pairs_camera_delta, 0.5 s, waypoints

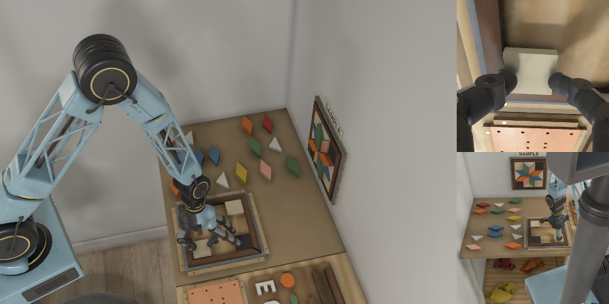R -87 296 1502, 6 75 66, 98 -17 10, 32, tips 0 -29 176, 30 108 169, 0 27 178, -30 116 165. Base. Camera 1376, -4 -65 -76

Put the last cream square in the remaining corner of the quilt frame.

position x=-1 y=+7 z=+4 grip=-15 thumb thumb_x=+0 thumb_y=+3 thumb_z=-1 index index_x=+0 index_y=+0 index_z=+0 middle middle_x=+0 middle_y=-5 middle_z=-2 ring ring_x=+0 ring_y=+0 ring_z=+0 | base forward=+0 left=+0 turn_left=+0.0
